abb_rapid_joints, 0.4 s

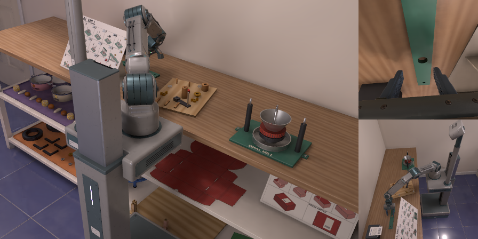R joints -45 62 -22 67 64 50 87, 606 479 48, 2 53 -85, -100 3 0, 57. Torso joints 591. Base. Camera -876 -844 929, 69 49 -53, 60 -80 4
MoveAbsJ [-45.1,62.2,-22.2,66.8,64.3,49.8,86.6], vmax, fine, tool0;
g_MoveTo 57.4;
Set_torso [591.4];
Set_base [0.0,0.0,0.0];

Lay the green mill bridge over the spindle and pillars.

MoveAbsJ [-45.3,63.0,-20.9,68.4,65.5,47.6,84.6], vmax, fine, tool0;
